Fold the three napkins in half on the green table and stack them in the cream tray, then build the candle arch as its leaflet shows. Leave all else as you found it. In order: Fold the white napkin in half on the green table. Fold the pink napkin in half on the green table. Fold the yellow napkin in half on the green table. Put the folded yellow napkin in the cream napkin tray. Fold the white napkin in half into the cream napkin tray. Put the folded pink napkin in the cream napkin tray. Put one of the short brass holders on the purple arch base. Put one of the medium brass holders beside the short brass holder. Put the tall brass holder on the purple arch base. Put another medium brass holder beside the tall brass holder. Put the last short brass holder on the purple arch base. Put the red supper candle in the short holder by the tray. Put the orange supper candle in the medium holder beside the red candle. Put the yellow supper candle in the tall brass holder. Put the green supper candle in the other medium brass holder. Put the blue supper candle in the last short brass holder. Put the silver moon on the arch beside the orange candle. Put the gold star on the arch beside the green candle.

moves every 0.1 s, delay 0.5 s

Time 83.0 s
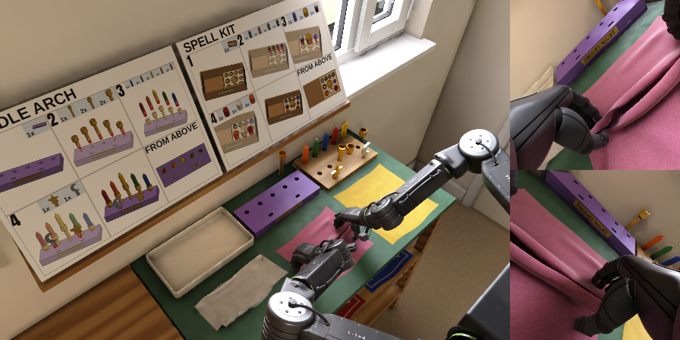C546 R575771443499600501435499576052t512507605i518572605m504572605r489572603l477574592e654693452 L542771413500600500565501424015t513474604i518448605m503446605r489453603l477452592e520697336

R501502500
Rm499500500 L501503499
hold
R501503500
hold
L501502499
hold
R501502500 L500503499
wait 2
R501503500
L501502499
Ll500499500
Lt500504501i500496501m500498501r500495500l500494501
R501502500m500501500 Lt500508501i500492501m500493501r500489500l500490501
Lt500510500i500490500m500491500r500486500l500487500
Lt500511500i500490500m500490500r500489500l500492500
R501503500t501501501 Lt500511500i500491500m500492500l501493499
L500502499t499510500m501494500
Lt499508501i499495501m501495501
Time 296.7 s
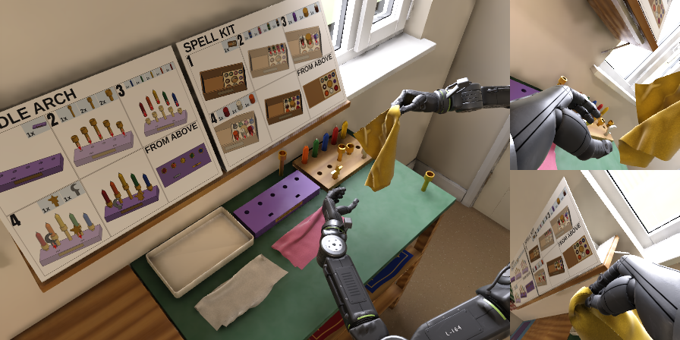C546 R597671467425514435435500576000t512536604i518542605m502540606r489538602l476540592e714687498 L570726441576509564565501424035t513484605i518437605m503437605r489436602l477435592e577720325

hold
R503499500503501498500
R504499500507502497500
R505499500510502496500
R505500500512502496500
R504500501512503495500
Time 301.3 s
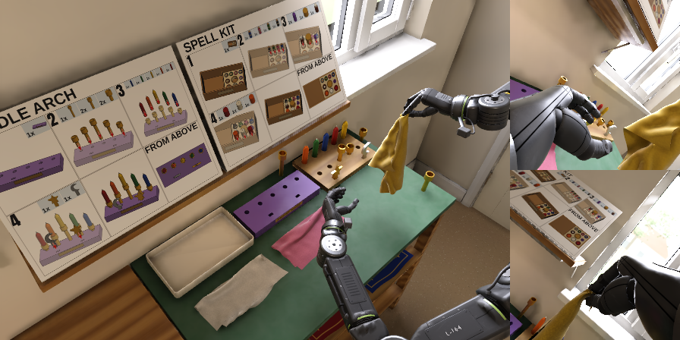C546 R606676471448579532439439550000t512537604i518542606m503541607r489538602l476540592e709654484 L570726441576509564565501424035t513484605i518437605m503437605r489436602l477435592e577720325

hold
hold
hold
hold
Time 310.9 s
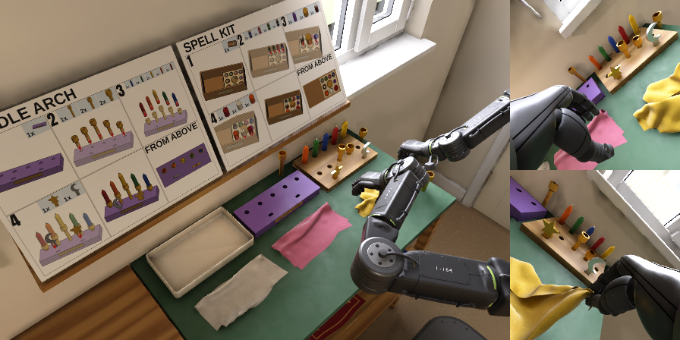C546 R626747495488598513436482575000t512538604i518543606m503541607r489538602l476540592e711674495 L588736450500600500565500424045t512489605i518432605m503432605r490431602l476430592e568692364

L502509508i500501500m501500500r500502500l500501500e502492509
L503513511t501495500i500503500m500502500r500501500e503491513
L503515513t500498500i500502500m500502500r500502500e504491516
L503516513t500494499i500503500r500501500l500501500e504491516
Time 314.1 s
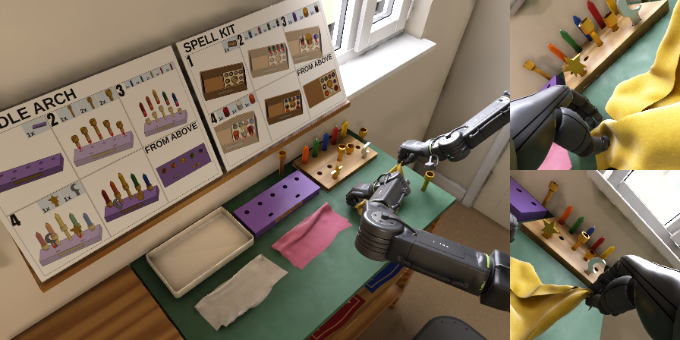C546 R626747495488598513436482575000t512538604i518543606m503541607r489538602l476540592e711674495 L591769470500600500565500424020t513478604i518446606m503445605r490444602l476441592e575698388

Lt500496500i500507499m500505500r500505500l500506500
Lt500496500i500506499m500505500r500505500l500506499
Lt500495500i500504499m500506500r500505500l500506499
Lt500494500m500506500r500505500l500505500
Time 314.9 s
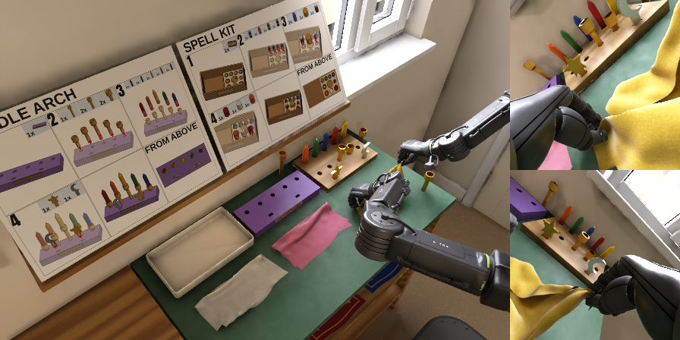C546 R626747495488598513436482575000t512538604i518543606m503541607r489538602l476540592e711674495 L591769470500600500565500424000t513470605i518459605m503457606r490457602l476457592e575698388

Lt507457471
Li496525485
hold
hold
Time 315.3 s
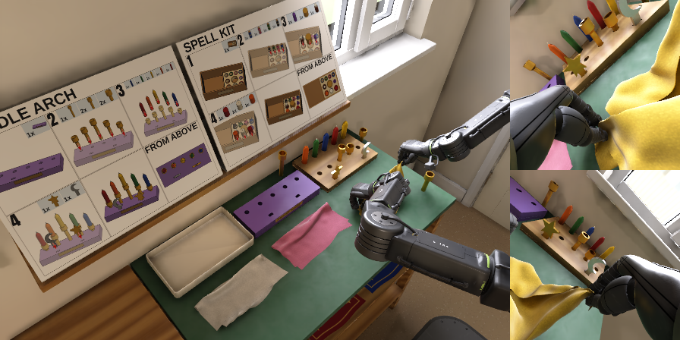C546 R626747495488598513436482575000t512538604i518543606m503541607r489538602l476540592e711674495 L591769470500600500565500424000t513469606i518459605m503459606r490461603l476460592e575698388

hold
hold
hold
hold
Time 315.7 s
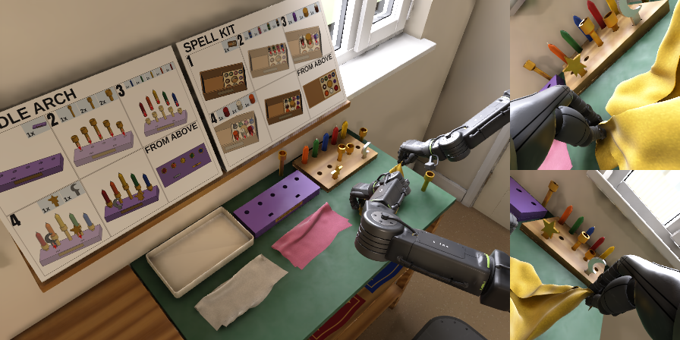C546 R626747495488598513436482575000t512538604i518543606m503541607r489538602l476540592e711674495 L591770470500600500565500424000t513467605i518459605m503460606r490462602l476461592e575698388

hold
L500500499
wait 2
R501496499 L500492498501500501500
R501492498 L500485497
R501489498 L500479496502500502500
R501488498 L500477496502500502500
R501488498501500501500 L500476496502500502500
R501487498 L500475496502501502500
R502486498 L500474495502501502500e497486492
R502486498 L500474493503500502500e497485491
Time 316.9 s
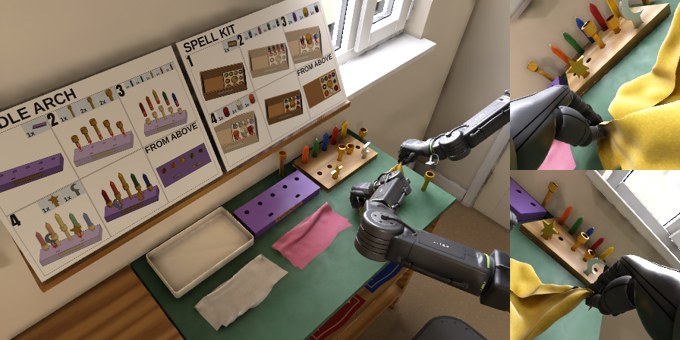C546 R626746495488598513436482575000t512538604i518543606m503541607r489538602l476540592e711674494 L591767469499600501565501424000t513467605i518459605m503460606r490462602l476461592e575697387

R502485497501500500500 L499472491503500502500
R502485497 L499472490503500503500
R502484497501500501500 L498471489503500503500
R502484497501500501500 L499470489503500503500
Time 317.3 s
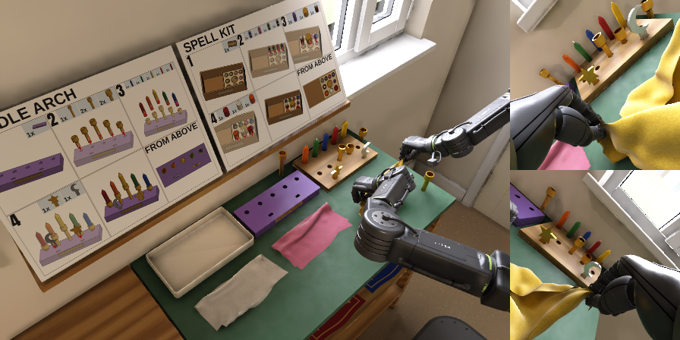C546 R626741495487598514436481574000t512538604i518543606m503541607r489538602l476540592e713671494 L591758468497600503565505424000t513467605i518459605m503461606r490462602l476461592e574692384

R502484497501500501500 L499470488503500503500
R503484496502500501500 L499470488503500503500
R503484496 L498471488504500503500e498484484
R503484496e503491496 L497471488504500503500e500479485
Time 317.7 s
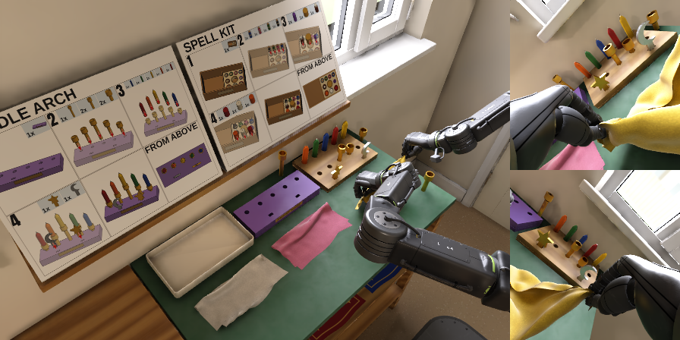C546 R627736494487598515436480574000t512538604i518543606m503541607r489538602l476540592e714669493 L590749465494600507565509424000t513467605i518459605m503461605r490462602l476461592e572687380

R503484497501501501500e503491496 L496473487503500503500e501476485
R503485497501501501500e503492497 L496475487503500503500e501479484
R503486497e503493497 L495477487503500503500
R503487497501500501500 L494478487503500503500
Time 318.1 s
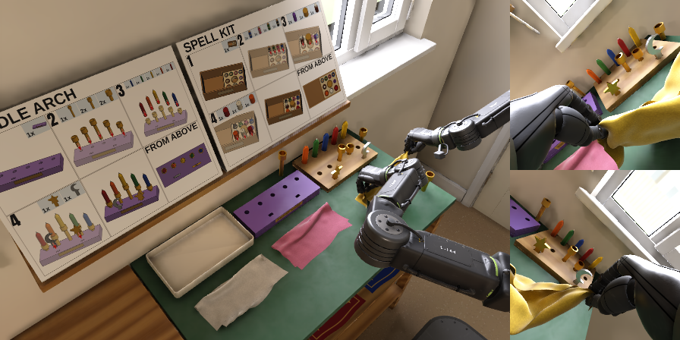C546 R627732493486598516436478574000t512538604i518543606m503541607r489538602l476540592e716667493 L589740462491599510564514425000t513467605i518459605m503461605r490462602l476461592e571684376

R503488497 L493479487503500502500
R503488497501500501500 L493480487503500502500
R502489497501500501500 L494481487503500502500
R502489497 L494483488502500503500
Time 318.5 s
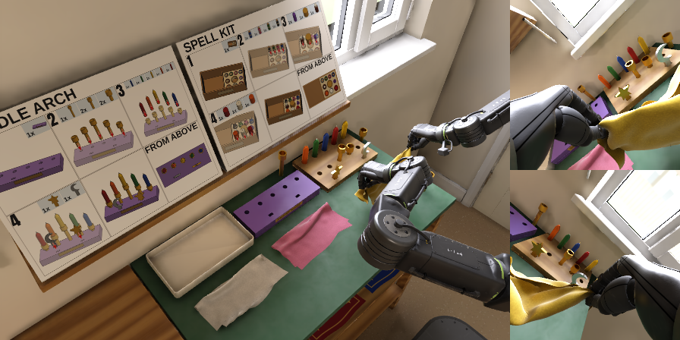C546 R628726493485597518437477574000t512538604i518543606m503541607r489538602l476540592e718664491 L588730458487598515563520425000t513467605i518459605m503461605r490462602l476461592e571676369

R502492498 L496488492
R502495498501500500500
hold
hold
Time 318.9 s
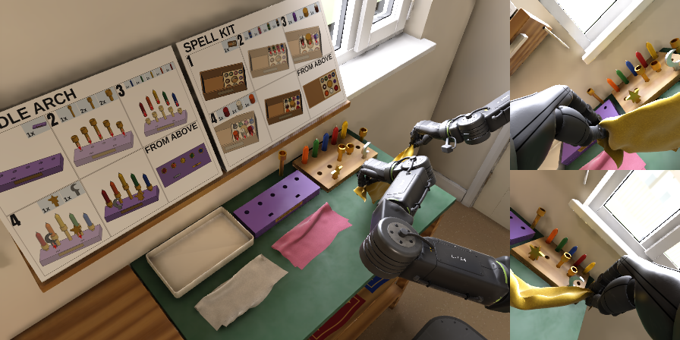C546 R629723492484597519437475574000t512538604i518542606m503541607r489538602l476540592e719662491 L585724454485597519563524426000t513467605i518459605m503461605r490462602l476461592e571674362

hold
hold
hold
hold
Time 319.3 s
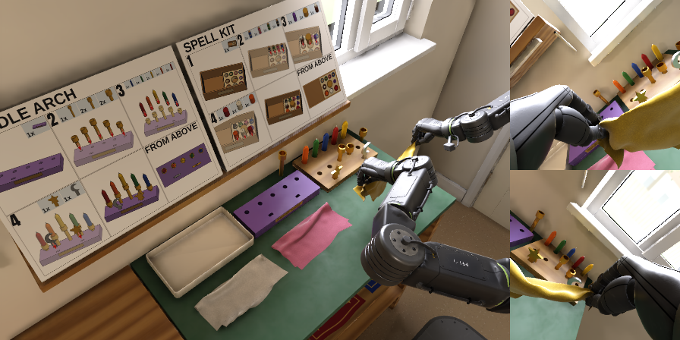C546 R629721491484597519437475574000t512538604i518542606m503541607r489538602l476540592e720662490 L584721452483597520562526426000t513467605i518459605m503461605r490462602l476461592e571674359

R500500499
hold
hold
hold
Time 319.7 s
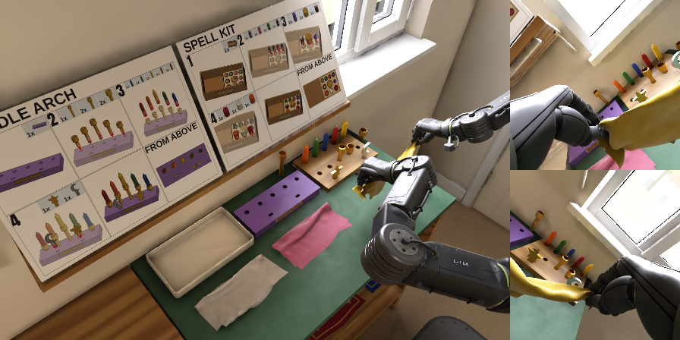C546 R629721491484597519437474573000t512538604i518542606m503541607r489538602l476540592e720661490 L584721452483597519562526426000t513466605i518459605m503461605r490462602l476461592e571674359

hold
hold
hold
L501499499
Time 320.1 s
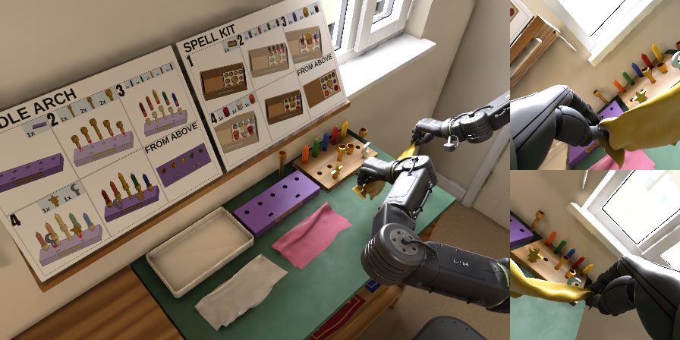C546 R629721491484597519437475573000t512538604i518542606m503541607r489538602l476540592e720661490 L584721452483597519562526426000t513466605i518459605m503461605r490462602l476461592e571674359

hold
hold
hold
hold
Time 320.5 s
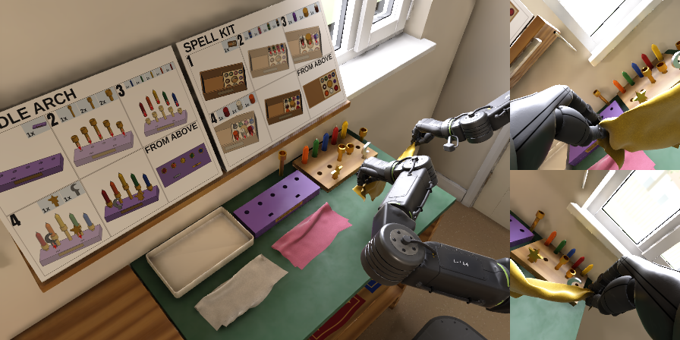C546 R629721491484597519437475573000t512538604i518542606m503541607r489538602l476540592e720661490 L584721452483597519562526426000t513466605i518459605m503461605r490462602l476461592e571674359

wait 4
R505502496 L505503496
R509506493499500500500 L508507492500499499500
R513509490499500499500 L511510489e501496499
R514509489498500499500 L512510488499500498500e503491499
R515509489 L512510488e503492499
R515510490499500499500 L512511488498500498500
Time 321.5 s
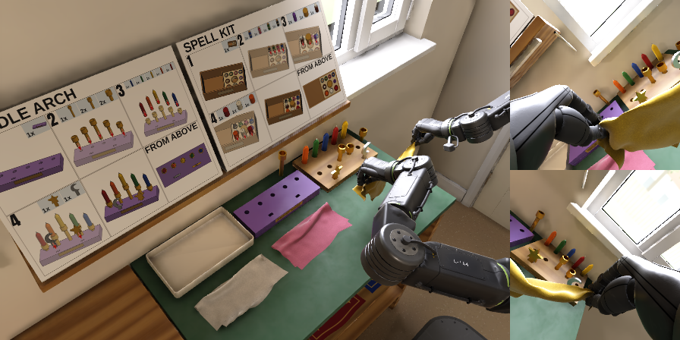C546 R629721491484597519437475573000t512538604i518542606m503541607r489538602l476540592e720661490 L584721452483597519562526426000t513466605i518459605m503461605r490462602l476461592e571674359

R514511490499500499500 L512512488
R513512491498500498500e503502501 L512512489498499498500
R512512493 L511513492e497510504
R510513496498500498500 L509514495498500498500
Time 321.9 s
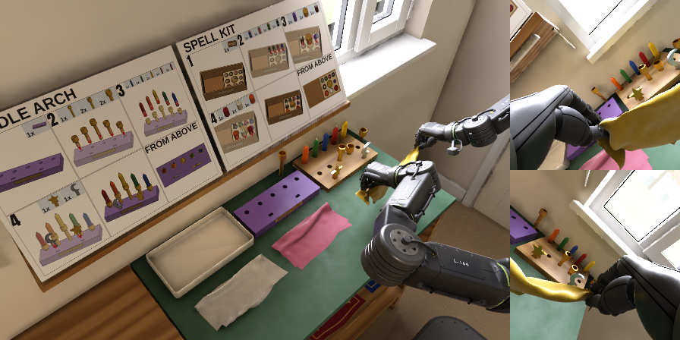C546 R632723489484597518437476574000t512538604i518542606m503541607r489538602l476540592e721662491 L586724449484597519563525427000t513466605i518459605m503461605r490462602l476461592e571673359

R507515500 L506516499
R503517504498500498500 L502518503498500499500
R500519508 L499519508498500499500
R497519512498500498500 L497520512498500498500
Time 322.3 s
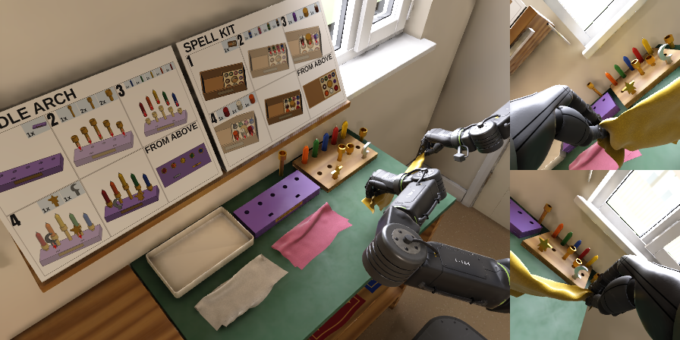C546 R637727485485597517437477574000t512538604i518543606m503541607r489538602l476540592e723664492 L590728446485597518564523426000t513466605i518459605m503461605r490462602l476461592e571673358

R495520515498500498500 L495520514498500498500
R494520516498500498500 L494520516
R493520516498500499500 L493520516498500498500
R492520516498500499500 L493519517e502507517
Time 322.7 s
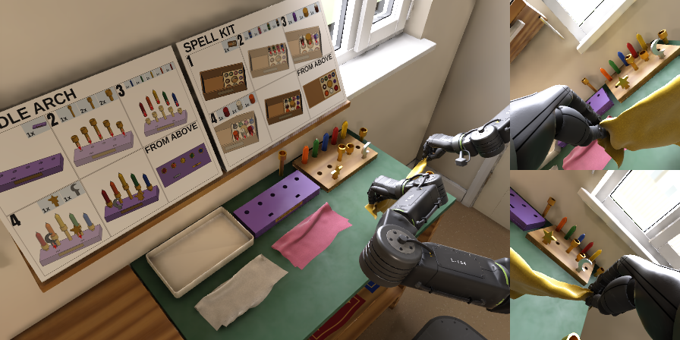C546 R639733485487598515436481574000t512538604i518543606m503541607r489538602l476540592e723667493 L592734445487598515564520426000t513466605i518459605m503461605r490462602l476461592e570677362

R492520516498500499500e495519506 L492519517498500498500
R492520517498500498500e495520506 L492519517498500498500
R492519517498500498500e494517505 L492520516498500498500
R492519517498500498500e492513503 L492520516498500498500
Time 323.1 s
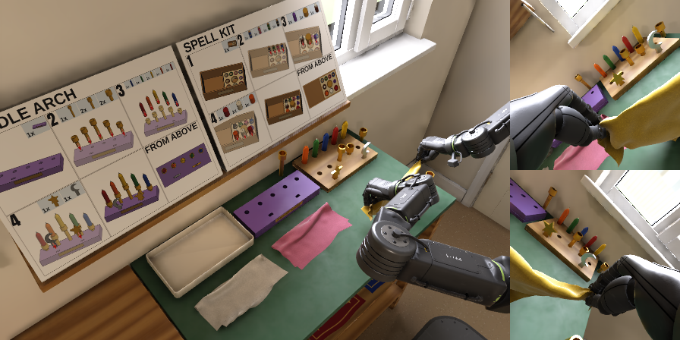C546 R638739490489599513436484575000t512538604i518543606m503541607r489538602l476540592e722670494 L591740449489599513564517425000t513466605i518459605m503461605r490462602l476461592e570680365

R492518516498500498500e490510502 L491519516
R492518516498500498500e488510501 L491518516498500498500
R491517516498500498500e488509501 L491517516498500498500
R490517516498500499500e489509501 L491516516498500498500
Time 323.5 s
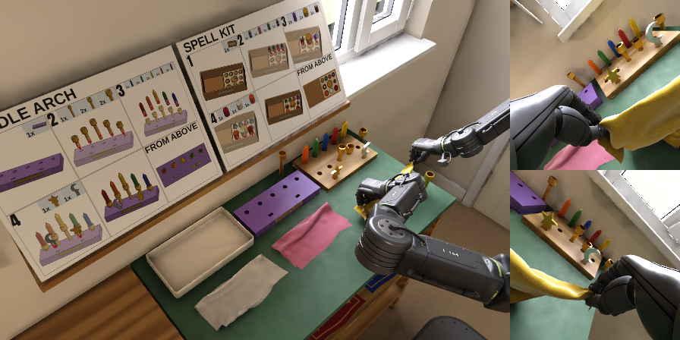C546 R634747496492599510435487575000t512538604i518543606m503541607r489538602l476540592e720677496 L588748456492599510565513425000t513466605i518459605m503461605r490462602l476461592e571683372

R490515515498500499500 L490515516498500498500
R491515515498500499500 L491515515498500498500
R491513514498500498500 L491514514498500498500
R491513514498500498500 L491513514
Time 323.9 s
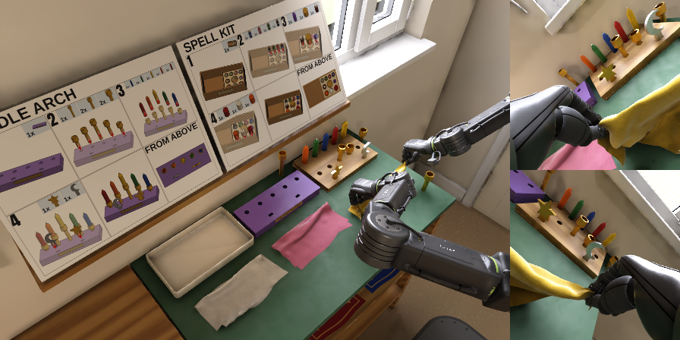C546 R632753502494600507435491576000t512538604i518543606m503541607r489538602l476540592e716680497 L585754462494600507565509425000t513466605i518459605m503461605r490462602l476461592e572686377

R490511514498500498500 L490511514499500499500
R489510513498500499500e491517501 L490510514499500499500
R490509513498500499500 L489509513499500498500
R490509513 L489509513499500498500
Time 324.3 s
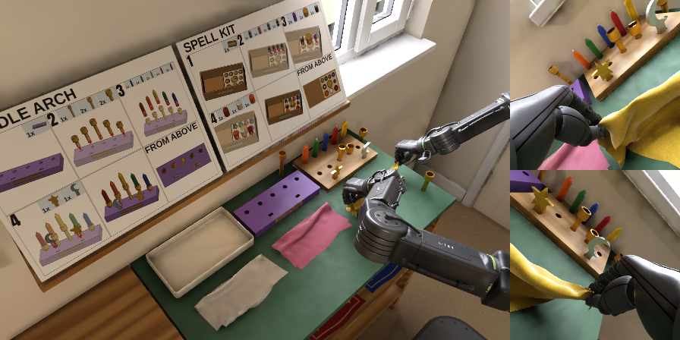C546 R629758506496600505435494576000t512538604i518543606m503541607r489538602l476540592e714682497 L582759467496600504565506424000t513466605i518458605m503461605r490462602l476461592e573688381

R490508513499500499500 L489508512499500499500
R490507511 L490507511499500499500
R493504508 L493504508
R496502503500500500500
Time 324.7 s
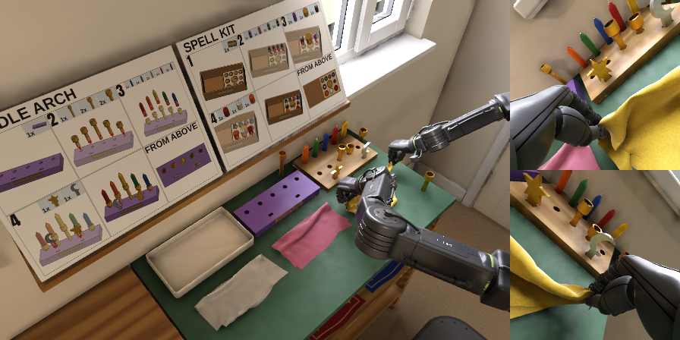C546 R625763512498600501435498576000t512538604i518543606m503541607r489538602l476540592e709687497 L578764472499600502565503424000t513466605i518458605m503461605r490462602l476461592e574692386

hold
hold
hold
hold
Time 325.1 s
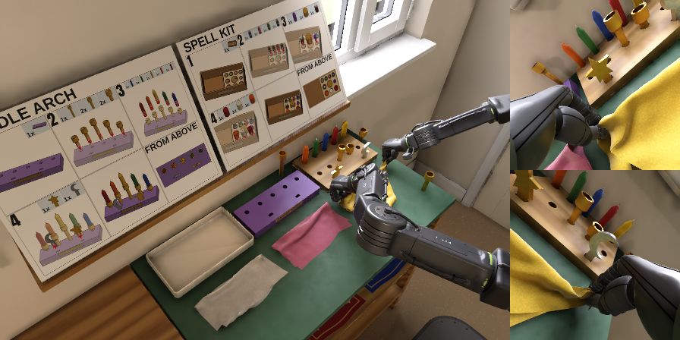C546 R622765516500600500435500576000t512538604i518543606m503541607r489538602l476540592e706689497 L575767476500600501565500424000t513466605i518458605m503461605r490462602l476461592e576693389

L501500499499500501500t506463476i496523487m502510493r500499500l500499500
Lt503475488i498514493m501505496r500497500l500497500
L501499499t500497498i499497499m501493499r500491500l500490500
Lt500508500i500489500m500488501r500489500l500488500
Lt500510500i500489499m501487500
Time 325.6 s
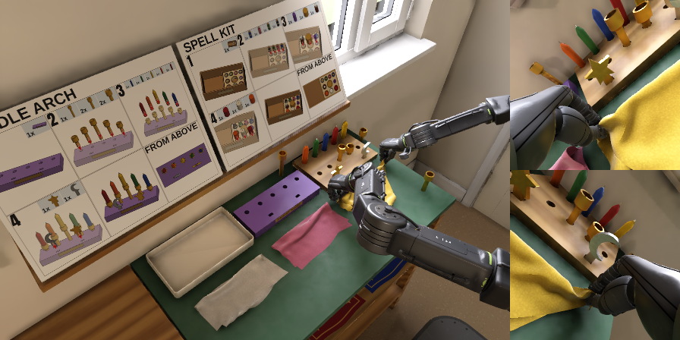C546 R620766517500600500435500576000t512538604i518543606m503541607r489538602l476540592e705690496 L574767477501600501565500424000t513466605i518458605m503461605r490462602l476461592e576694389

Lt500510500i500491499r500493500l500494500
Lt500504500i500497500m500497500l500496500
Lt500502500i500498501m500498500r500495500l500495500
Lt500502500r500496500
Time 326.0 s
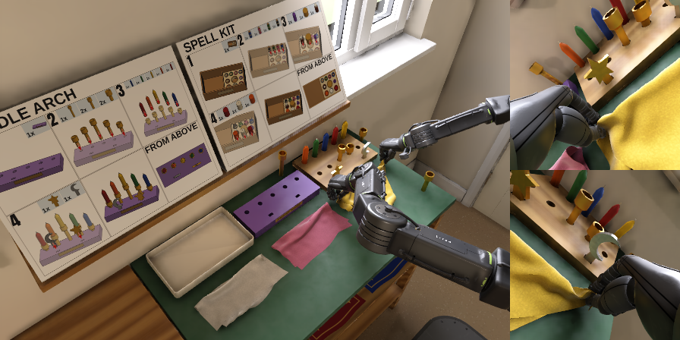C546 R620766517500600500435500576000t512538604i518543606m503541607r489538602l476540592e705690496 L574767477500600500565500424000t513466604i518455606m503456605r490456602l476454592e576694390

Lt500503500i500497500m500497500r500496500l500496500
Lt500504500i500497500m500496500r500496500l500496500
Li500497500
hold
